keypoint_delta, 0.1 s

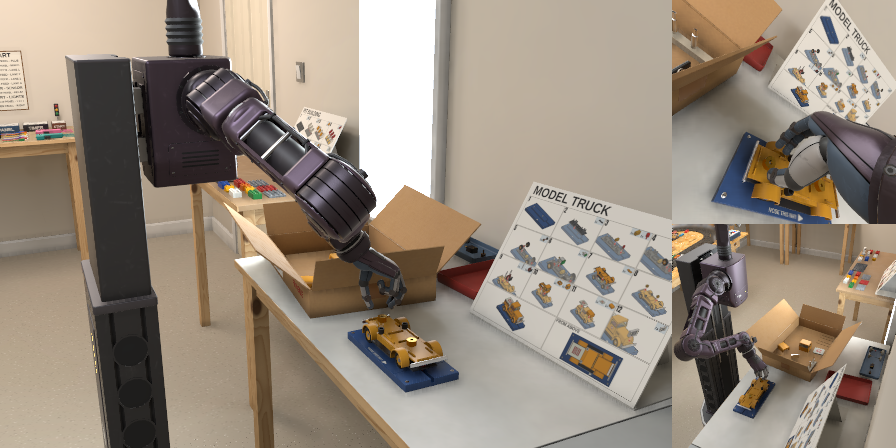R 78 493 1171, 1 100 1, 98 -1 18, 26, tips 12 20 105, 20 58 105, 5 58 105, -8 34 54, -18 33 48. Base. Camera 575, 0 28 96, 100 1 0

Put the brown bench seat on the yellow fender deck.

R501496500494499500503500501t500500500i500500500m500500500r500500501l500500500
